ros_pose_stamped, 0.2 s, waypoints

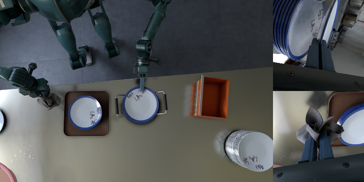R 464 -210 988, 17 -2 -98, 8 100 -1, 7. L 571 254 929, 87 -30 -40, 38 -13 92, 3. Base. Camera 716 199 2000, -13 2 -99, 29 96 -2
right_pose: {position: {x: 0.4636, y: -0.2098, z: 0.9877}, orientation: {x: 0.039, y: 0.995, z: -0.009, w: 0.088}}
right_gripper: {position: 0.0070}
left_pose: {position: {x: 0.5706, y: 0.2539, z: 0.9286}, orientation: {x: 0.682, y: 0.485, z: 0.317, w: 0.446}}
left_gripper: {position: 0.0027}
base: {forward: 0.0000, left: 0.0000, turn_left: 0.000}

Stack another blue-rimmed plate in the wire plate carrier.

right_pose: {position: {x: 0.4634, y: -0.2098, z: 0.9879}, orientation: {x: 0.039, y: 0.995, z: -0.009, w: 0.088}}
right_gripper: {position: 0.0060}
left_pose: {position: {x: 0.5717, y: 0.2536, z: 0.9029}, orientation: {x: 0.687, y: 0.490, z: 0.310, w: 0.437}}
left_gripper: {position: 0.0000}
base: {forward: 0.0000, left: 0.0002, turn_left: 0.000}
